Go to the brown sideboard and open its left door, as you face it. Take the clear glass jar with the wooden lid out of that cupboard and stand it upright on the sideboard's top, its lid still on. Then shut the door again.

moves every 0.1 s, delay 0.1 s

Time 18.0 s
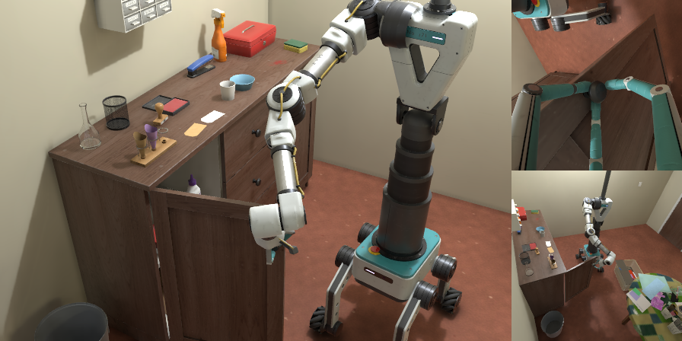C533 R513774564510580560408530475022t500484696i518512697m487506698e523678604

Rt500490500i511506500m493504499
Rt500487502i509504501m488507502
Rt500483503i506502501m487508502
Rt500487503i501500501m491506502
Rt500497501
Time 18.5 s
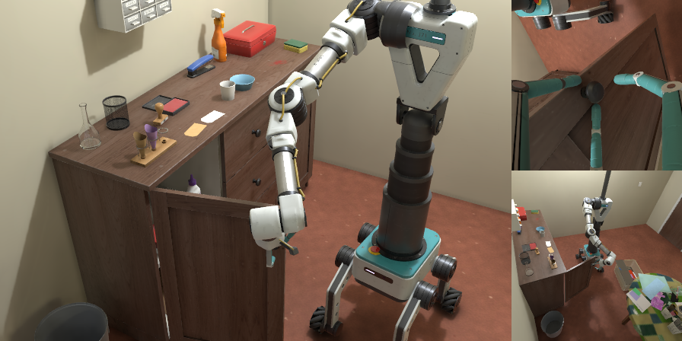C533 R513774565510579561408531475058t500464698i531519698m471516698e524678603

Rt500503500m499501501
Rt500504500i500499501
hold
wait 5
R501498502
hold
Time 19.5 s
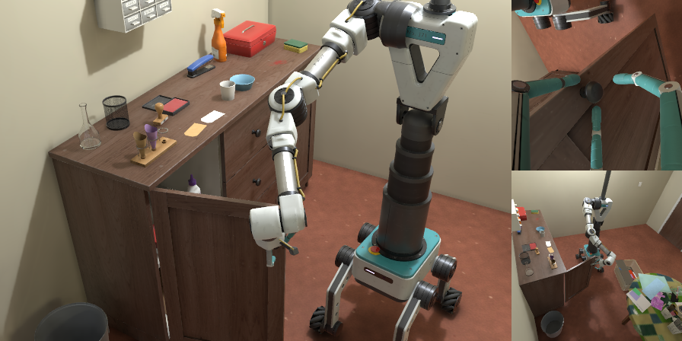C533 R513774565510579561408531475058t500465699i531518700m469517699e524678603

hold
hold
R501493497t500497500i503502500m497502500
R500485494t500491500i508504500m493505500
R497473488499498500500t500486500i512507500m488507500
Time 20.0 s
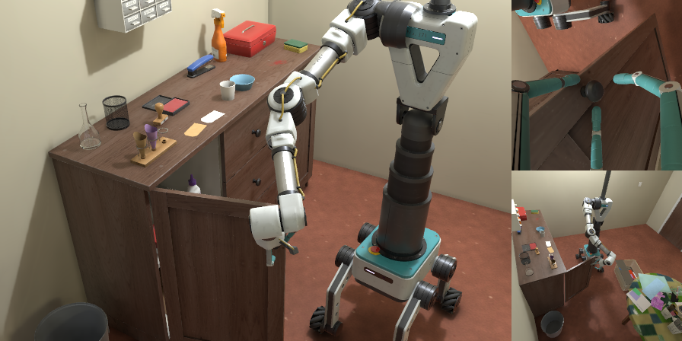C533 R513773564510579561408531475061t500463699i532519700m468518699e524678603

R494462485499496499500t500483500i515508500m485509500e496479491
R489453484498491498500t500483500i515509500m484509500e491471493
R485448487497486498500t500483500i515509500m484509500e483461497
R482447493495480497500t500483500i515509500m485509500e474453504
R480448499494476495500t500485500i514508500m486508500e470451512
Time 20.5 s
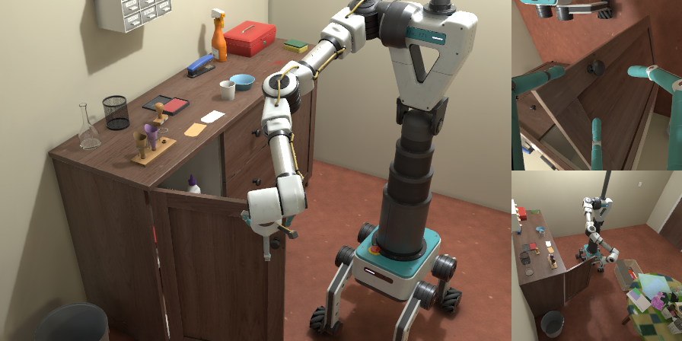C533 R508756558504581559413532463114t500436699i554531700m445532700e520668602

R478450503494473494500t500490500e471450516
R477452504494472494500e473455521
R478454505495472495500e477462521
R479458507497472496500
R482465510500473498500e485474519
